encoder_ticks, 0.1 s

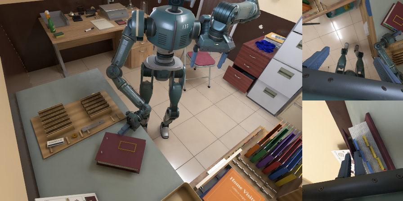R joints 41 26 -79 72 -32 -89 32, 580 -289 73, 74 -66 -12, 0 18 -98, 9. L joints 132 15 -113 68 -49 98 -133, 492 86 489, 0 0 -100, 0 -100 0, 110. Torso joints 469. Base. Camera 1089 -203 889, -68 8 -73, 4 100 8
2518,2346,1145,2869,1685,1032,2409,9,3555,2221,768,2819,1489,3161,536,110,469,0,0,2048

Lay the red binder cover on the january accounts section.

2514,2350,1123,2918,1690,982,2406,10,3554,2220,768,2818,1489,3161,536,110,469,0,0,2048
